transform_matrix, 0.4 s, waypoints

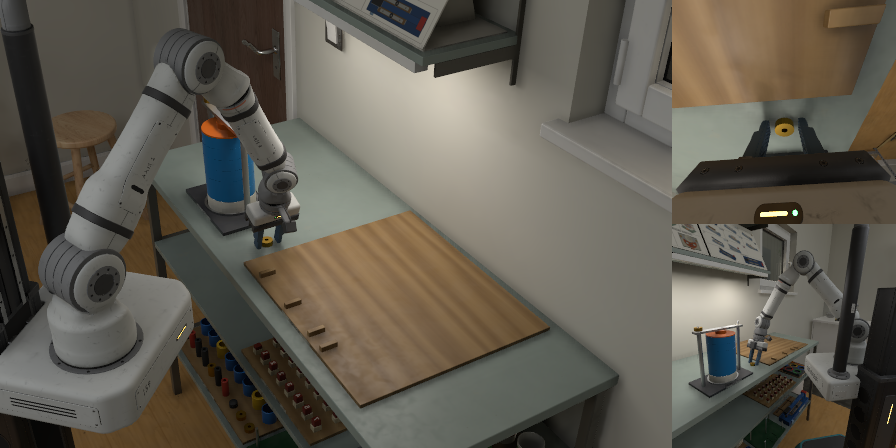R 224 484 16, -22 23 -95, -71 -70 0, 40. Base. Camera 764 -1030 1099, -20 81 -54, 97 25 0
matrix: 0.664 -0.714 -0.221 0.224 -0.677 -0.700 0.229 0.484 -0.318 -0.002 -0.948 0.016; gripper: 0.040
base: 0.000 0.000 0.000

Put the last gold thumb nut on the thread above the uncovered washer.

matrix: 0.702 -0.712 -0.001 0.220 -0.712 -0.702 0.008 0.487 -0.006 -0.005 -1.000 0.016
